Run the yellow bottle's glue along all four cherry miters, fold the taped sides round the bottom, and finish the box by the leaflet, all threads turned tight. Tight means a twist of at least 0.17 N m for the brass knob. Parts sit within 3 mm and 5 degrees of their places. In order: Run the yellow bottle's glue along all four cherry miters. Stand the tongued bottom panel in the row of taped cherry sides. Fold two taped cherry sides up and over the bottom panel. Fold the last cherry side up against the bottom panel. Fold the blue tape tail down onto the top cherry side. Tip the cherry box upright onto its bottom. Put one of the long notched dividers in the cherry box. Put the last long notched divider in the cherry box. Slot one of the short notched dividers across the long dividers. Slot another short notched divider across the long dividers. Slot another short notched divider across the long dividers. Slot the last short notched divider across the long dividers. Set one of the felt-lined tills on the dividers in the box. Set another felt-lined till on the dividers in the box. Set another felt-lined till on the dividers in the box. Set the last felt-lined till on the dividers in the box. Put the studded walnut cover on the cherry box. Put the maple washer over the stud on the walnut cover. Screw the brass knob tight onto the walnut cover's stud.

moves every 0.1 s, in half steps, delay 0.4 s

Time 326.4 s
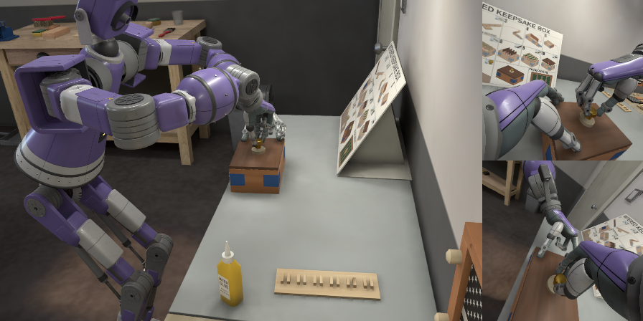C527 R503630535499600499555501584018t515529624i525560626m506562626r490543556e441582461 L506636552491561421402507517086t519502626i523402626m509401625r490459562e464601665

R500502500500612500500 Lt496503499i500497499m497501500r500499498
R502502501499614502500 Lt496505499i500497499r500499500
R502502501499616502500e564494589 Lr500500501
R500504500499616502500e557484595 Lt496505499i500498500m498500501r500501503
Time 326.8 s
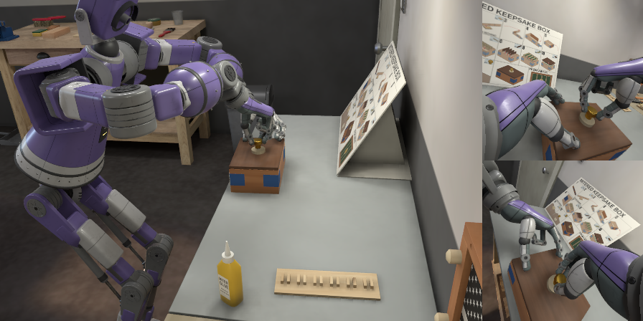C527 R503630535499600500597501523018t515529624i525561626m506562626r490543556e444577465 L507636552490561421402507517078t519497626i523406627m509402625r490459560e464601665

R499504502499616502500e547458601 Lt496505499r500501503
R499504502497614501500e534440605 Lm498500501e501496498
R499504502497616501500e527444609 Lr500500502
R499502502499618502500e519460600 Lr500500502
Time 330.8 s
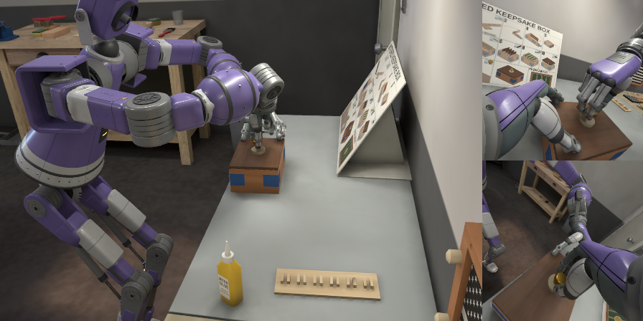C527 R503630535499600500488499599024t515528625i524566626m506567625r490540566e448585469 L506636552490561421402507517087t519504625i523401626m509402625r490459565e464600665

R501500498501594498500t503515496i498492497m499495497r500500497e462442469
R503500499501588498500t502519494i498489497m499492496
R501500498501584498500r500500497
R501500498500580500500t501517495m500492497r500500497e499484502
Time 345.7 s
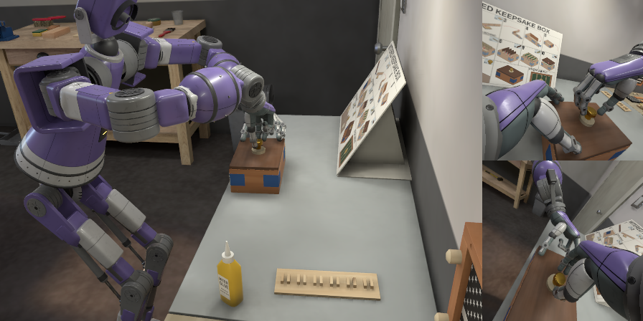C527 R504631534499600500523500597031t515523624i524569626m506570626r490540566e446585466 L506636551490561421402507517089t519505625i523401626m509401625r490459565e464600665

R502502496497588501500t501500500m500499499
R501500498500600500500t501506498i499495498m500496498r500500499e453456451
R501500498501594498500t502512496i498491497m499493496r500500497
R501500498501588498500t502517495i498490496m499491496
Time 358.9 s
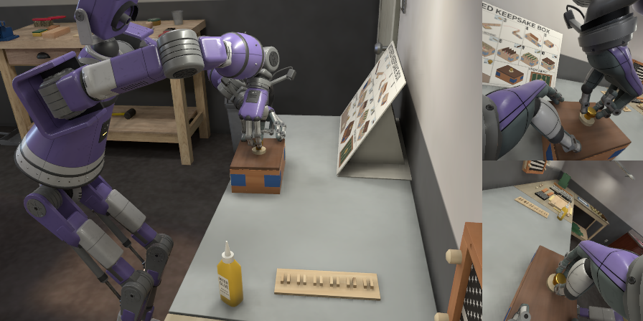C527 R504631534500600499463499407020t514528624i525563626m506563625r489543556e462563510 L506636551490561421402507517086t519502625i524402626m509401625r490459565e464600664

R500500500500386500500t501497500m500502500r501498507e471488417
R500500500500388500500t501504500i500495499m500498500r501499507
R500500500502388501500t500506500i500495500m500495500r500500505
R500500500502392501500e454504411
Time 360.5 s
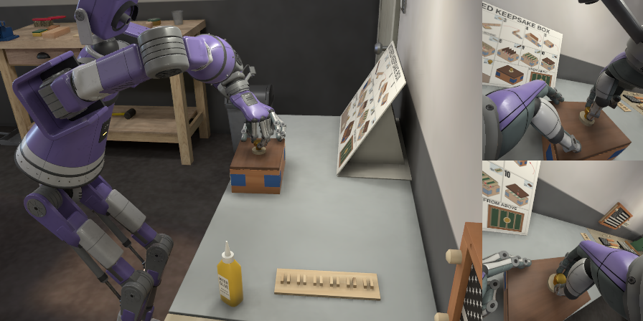C527 R504631534500600500556500417019t514529624i524563625m506563625r490540565e456557493 L506636551490561421402507517086t519503625i524402626m509401625r490459565e464600665

R503500499499556502500t505522493r500501497
R502500501499572502500e520514549
R502500501500574500500t505524492i497488496m500490496r500501497
R500500500500552500500t505525491i497487496
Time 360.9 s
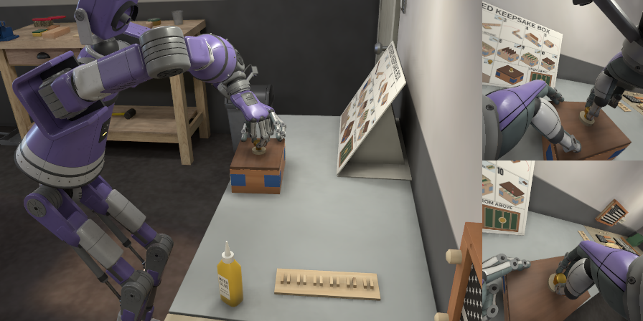C527 R504631535500600500554500416017t514530624i525562625m506562625r490540561e456557494 L506636551490561421402507517086t519503625i524402626m509401625r490459565e464600665

R500500500500522500500t505527490i497486495m500489495r500501498
Rt505528489m500488494
Rt506529488i497484494m500487494r500501499
Rt505525491i497487495m500489495
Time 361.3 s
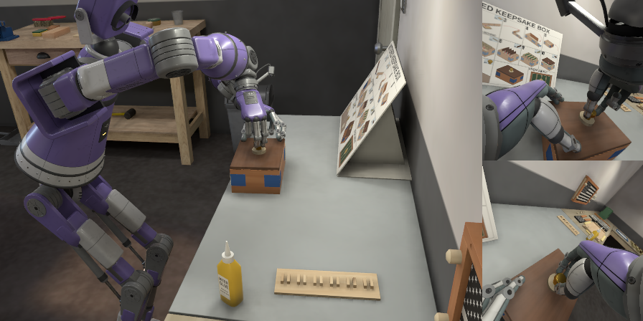C527 R504631535500600500506500400017t514530624i524562625m506562625r490542558e460561503 L506636551490561421402507517086t519503625i524402626m509401625r490459565e464600664

R503500499500496500500t502511497i499494498m500495498
R503500499500492500500t500499500i500501500m499500500r500499501
R503502499500488500500t500499500m499501500
R503502499500486500500t500499500i500502500m500502500
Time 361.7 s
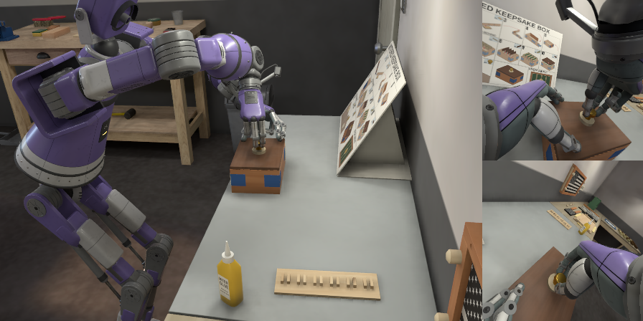C527 R504631535500600500502500400017t514530624i524562625m506562625r490543556e460562504 L506636551490561421402507517086t519503625i524402626m509401625r490459565e464600664

R500502500500456500500t500499500i500502500m500503500
R500500500500418500500t500496500i500505500m500505500e477474452
R501500498500396500500t501494500i500507500m500507500r500499504
R501500498500392500500t501495500i500505500m500505500r500499505e462480422
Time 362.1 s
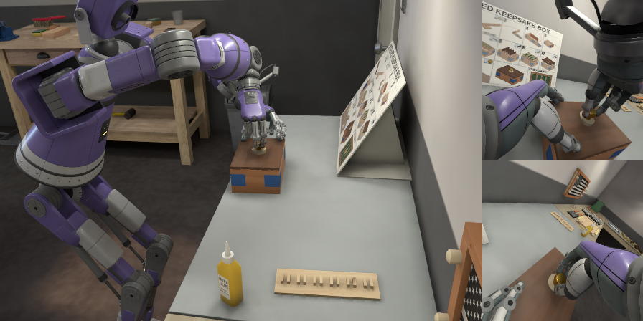C527 R504631534500600500508500400021t514528624i524564626m506563625r490542557e460561503 L506636551490561421402507517086t519503625i524402626m509401625r490459565e464600664

R502500501502392501500t501498500r500498506
R500500500502392501500r500499505e451498412
R501500498503392499500r500500504
R501500498501392498500t500503500i499498500m501499500r500500503e447516419
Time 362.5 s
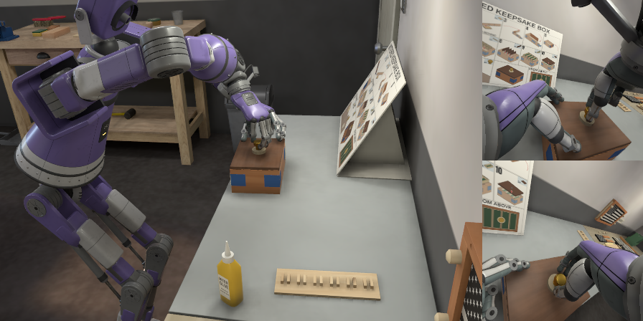C527 R504631534500600500562500422031t514523624i524569625m506569625r490541559e456558494 L506636551490560421402507517086t519503625i524402626m509401625r490459565e464600665

R501500498501398498500t500506500i499494500m501495500
R501500498502408501500r500500501
R503500499502426501500t500505500i500494500m500495500e477512470
R504500500t500505500i500494500m500495500
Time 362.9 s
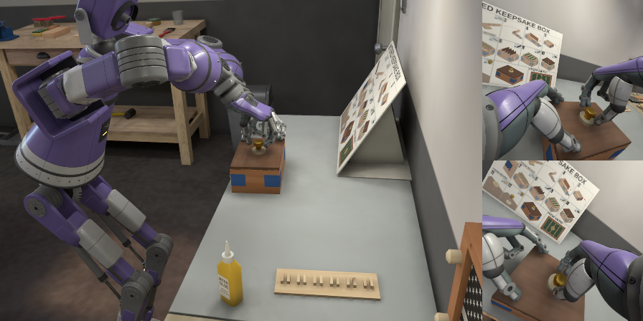C527 R504631534499600500599501489034t515522624i524571626m506571625r490540565e447557476 L506636551490560421402507517086t519503625i524402626m509401625r490459565e464600665

R504500500502506501500i500499500m500495500
R503502499502546501500t500500499m500495500
R500502500500572500500t501509498i499494499m499497499r500500499
R502500501500582500500t503520493i499488496m499493496r500500497e531480545
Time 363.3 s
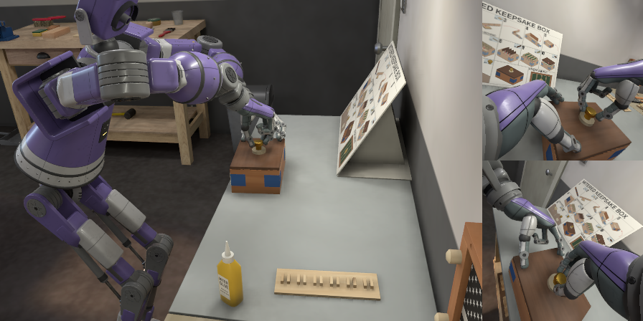C527 R504631534500600500588500548022t515528625i524564626m507565625r490540566e439560465 L506636551490561421402507517087t519503625i524402626m509401625r490459565e464600665

R502500501500584500500t504530489i498483494m499488493
R502502501497586501500t506530488m499487494r500500497
R502500501497576501500r500500497
R501500498498544499500t509529489i497485495
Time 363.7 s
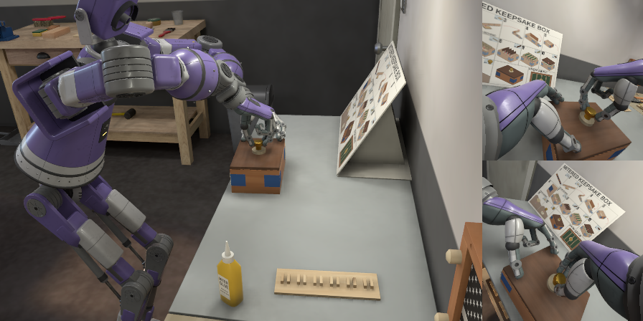C527 R504631534500600500599500514020t513529624i524563626m506563626r490540566e442559468 L506636551490561421402507517087t519503625i524402626m509401625r490459565e464600665

R501500498500516500500t511529489r500500497e506494514
Rr500500497
hold
R503500499500512500500t512529489i495485494r500501497
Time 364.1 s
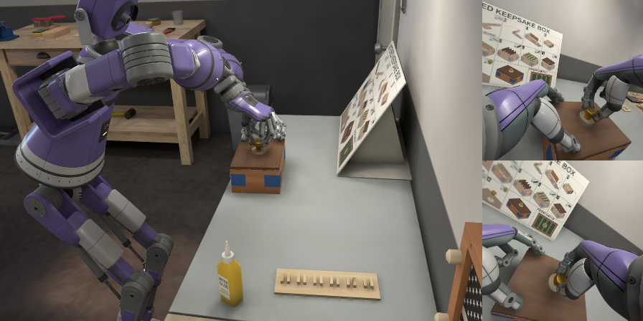C527 R504631535500600500592500460016t510531623i525561625m505562625r490540562e449557480 L506636551490561421402507517086t519503625i524402626m509401625r490459565e464600665

R503502499500546500500
R502502501499568502500e530500556
R502500501499548502500t513529488i497484494r500501499
hold
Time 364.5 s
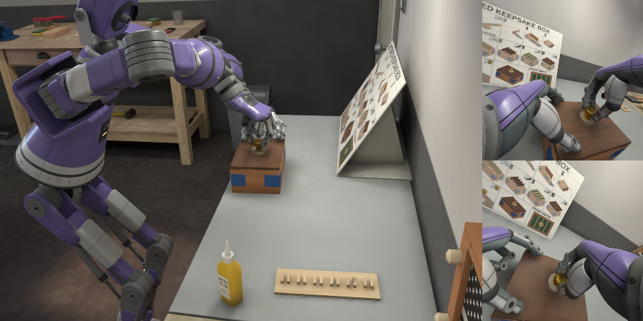C527 R504631534500600500590500457015t510531624i526561626m505561624r490540559e450556481 L506636551490561421402507517086t519503625i524402626m509401625r490459565e464600665

hold
Rt515529488r500502499
R503502499500514500500
R501502498500548500500
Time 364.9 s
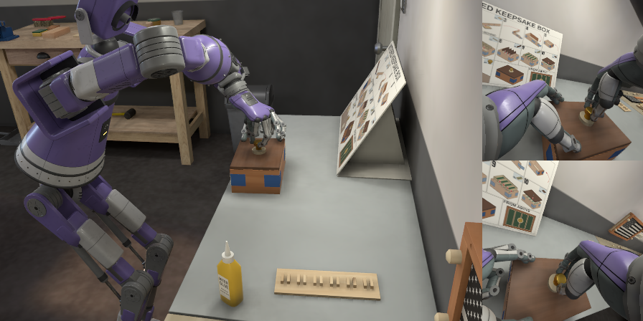C527 R504631535500600500571500430015t510531624i524561625m505561624r490542556e454556489 L506636551490560421402507518087t519503625i524402626m509401625r490459565e464600664

R501502498500568500500t516530488i496483494e524510550
R502502501499548502500
hold
Rt519530487i495484493
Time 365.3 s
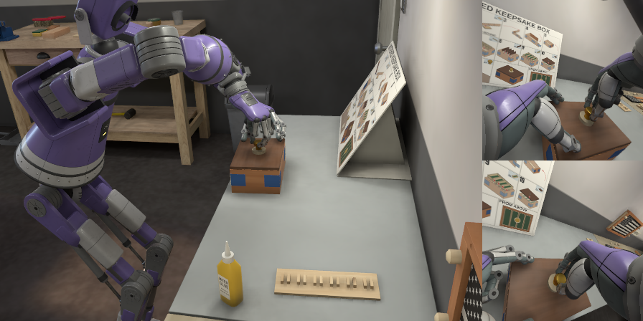C527 R504631534500600500566500425015t510531624i525561625m505561624r490544555e454556490 L506636551490561421402507517086t519502625i524402626m509400625r490459565e464600665

R501502498500502500500
R501502498500496500500t514520494i497489496m500492497
R501502498500480500500t503505499i500497499m500498499
R501500498500470500500t500499500i501500500m500501500
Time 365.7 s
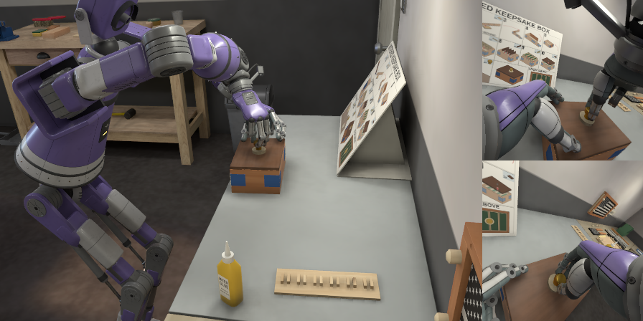C527 R504631535500600500543500410015t509531624i526560626m505562624r490544555e457558497 L506636551490561421402507518087t519503625i524402626m509400625r490459565e464600664

R500500500500478500500t500499500i500501500m500502500
R502500501t499499500i500502500m500503500
R502498501t499499500i500502500m500503500
R501490498500498500500t501494499i500508499m500507500r500499502 L499506502
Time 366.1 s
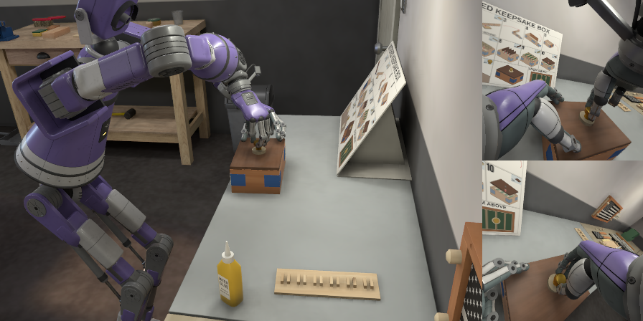C527 R504631534500600500552500414017t509530624i526561626m505562625r490544555e457557495 L506636551490561421402507518087t519503625i524402626m509400625r490459565e464600665

R496468494503494499500t504489500i499512500m501512501r500497506 L499492502
R491450486505488496500t505485500i498516500m501516501r500497507 L500476504506502501500t496502500i500499500m498500501
R482452477508478493500t504484500i498517500m501518500r500498507e459470445 L499460515514508494500t498504499i500497499m499498500
R475468469510470489500t503483500i499518500m500519500r500499505e449478429 L496454525520512488500t499507499i500494499m500494500r500500501
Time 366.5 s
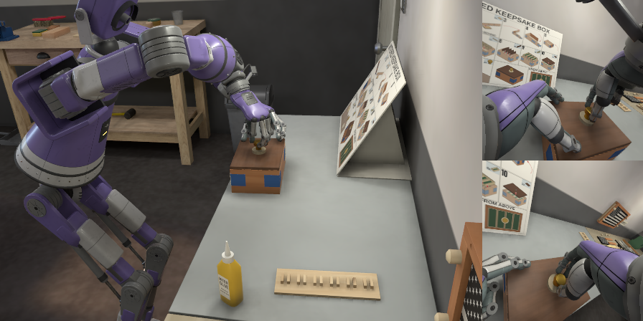C527 R504631534500600500557500418022t508528624i526563626m505565625r490544555e456557493 L506636551490561421402507517087t519503625i524402626m509401625r490459565e464600665

R471480465510468489500t502482501i500518500m500519500 L494454533526516484500t500507498i500494499m500493500
R471486465510468489500t501483500i500518500m500518500r500500502 L495458536529518483500i500496499
R474490464512466490500t501485499m500513500 L496456538530520482500
R474490464513466489500i499508498 L495458536530518482500
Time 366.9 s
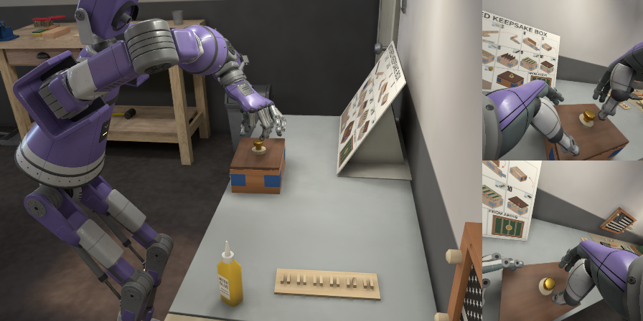C527 R501621530504600505569501428062t514509624i524585626m506587625r490540564e448551482 L506630555489568427403509522093t515507624i524399625m507399625r490459565e464592666

R473490466513468489500t500495499m500503500 L495458536530518482500
R477490470510472489500i500503499 L495464531526516484500
R488496485505484496500 L497480519515510492500
hold
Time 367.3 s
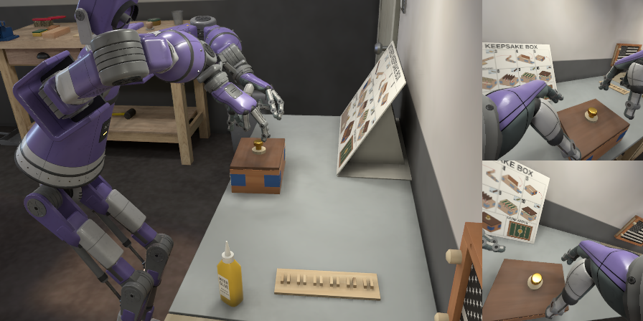C527 R496619524509599514583500444096t515491624i524603625m506604626r490540566e438553469 L505622562490581442408514535096t515512623i523397625m507394625r490459566e462583669

L502500501
R500500500500500500500
hold
hold
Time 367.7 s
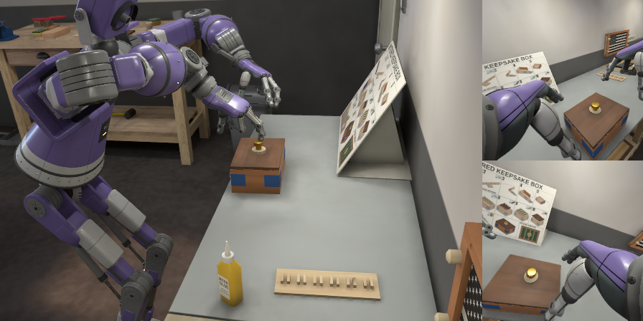C527 R492617520512597521591498458096t515488623i524605625m506606626r490540566e426558456 L504617568493589456413516546096t515512623i523398625m507394625r490459566e459577671

hold
hold
L503502499
hold
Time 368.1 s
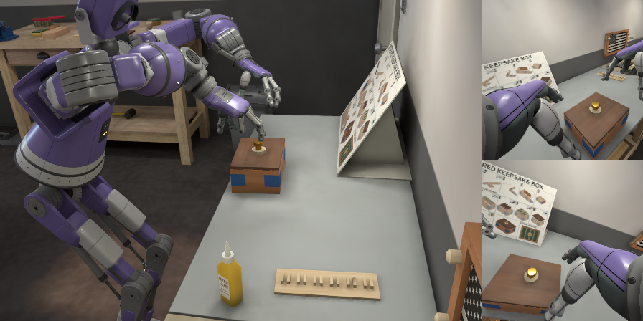C527 R492617520512597521591498458096t515488623i524605624m506606626r490540566e426558456 L504617568493589455412516546096t515512623i523398625m507394625r490459566e459577671

hold
hold
hold
hold
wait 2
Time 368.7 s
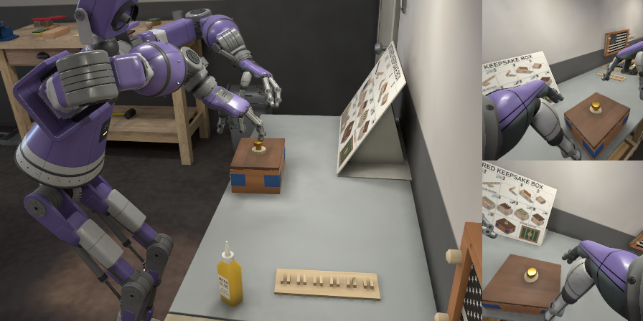C527 R492617520512597521591498458096t515488623i524605624m506606626r490540566e426558456 L505617568493589455412516546096t515512623i523398625m507394625r490459566e459577671

hold
hold
hold
hold
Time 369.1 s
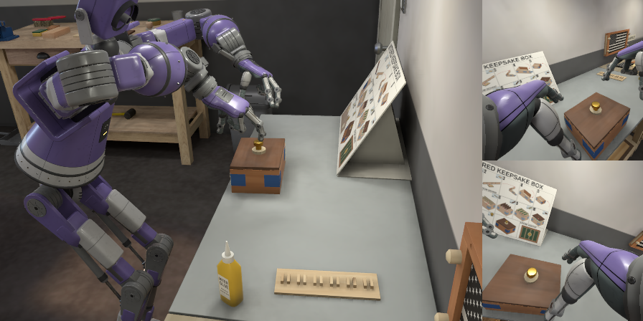C527 R492617520512597521591498458096t515488623i524605624m506606626r490540566e426558456 L505617568493589455412516546096t515512623i523397625m507394625r490459566e459577671

hold
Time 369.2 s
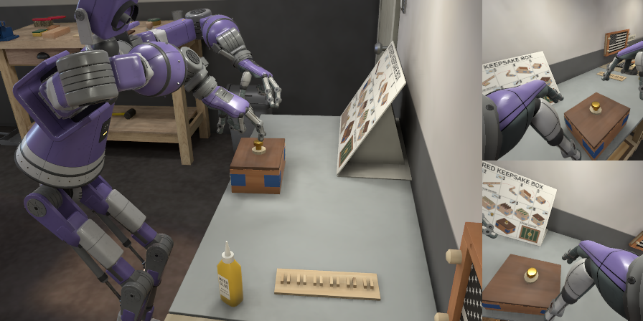C527 R492617520512597521591498458096t515488623i524605624m506606626r490540566e426558456 L505617568493589455412516546096t515512623i523397625m507394625r490459566e459577671

hold
hold
hold
hold
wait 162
done
